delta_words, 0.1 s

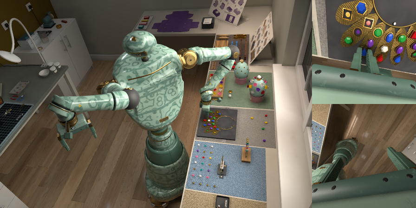R -452 812 695, 0 100 0, -90 0 -44, 110. L 133 1365 1286, 0 100 0, -26 0 -97, 13. Base. Camera 1397, -11 68 72, 99 16 0

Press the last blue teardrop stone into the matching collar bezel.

R right 0 L up 2 tipaway 0 open 10 B500500500
